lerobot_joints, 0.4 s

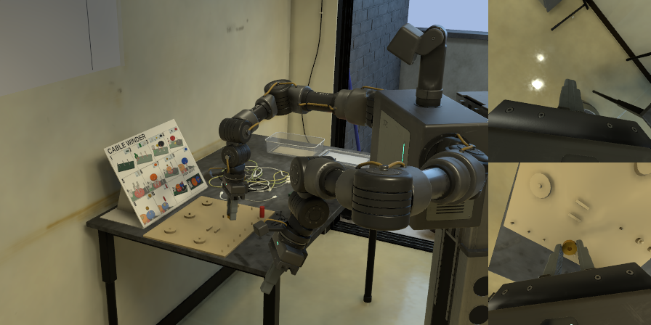R joints 88 50 -105 98 -70 -6 -52, 520 -372 75, 7 1 -100, 17 -98 0, 27. L joints 104 47 -105 129 -77 -20 -9, 507 291 202, 42 0 -91, 0 -100 0, 0. Torso joints 709. Base. Camera 699 1454 925, -11 -93 -34, -99 12 0
{"right_j1.pos": 88.0, "right_j2.pos": 49.7, "right_j3.pos": -105.1, "right_j4.pos": 98.2, "right_j5.pos": -70.3, "right_j6.pos": -6.2, "right_j7.pos": -52.2, "right_grip.pos": 24, "left_j1.pos": 104.1, "left_j2.pos": 46.7, "left_j3.pos": -105.1, "left_j4.pos": 128.8, "left_j5.pos": -76.6, "left_j6.pos": -20.0, "left_j7.pos": -9.2, "left_grip.pos": 0, "t1.pos": 709.3, "forward.pos": 0.0, "left.pos": 0.0, "turn_left.pos": 0.0}

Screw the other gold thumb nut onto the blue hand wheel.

{"right_j1.pos": 91.2, "right_j2.pos": 69.3, "right_j3.pos": -105.2, "right_j4.pos": 108.7, "right_j5.pos": -67.4, "right_j6.pos": -9.1, "right_j7.pos": -60.8, "right_grip.pos": 0, "left_j1.pos": 103.7, "left_j2.pos": 46.6, "left_j3.pos": -105.2, "left_j4.pos": 128.8, "left_j5.pos": -76.4, "left_j6.pos": -20.5, "left_j7.pos": -9.2, "left_grip.pos": 0, "t1.pos": 712.1, "forward.pos": 0.0, "left.pos": 0.0, "turn_left.pos": 0.0}
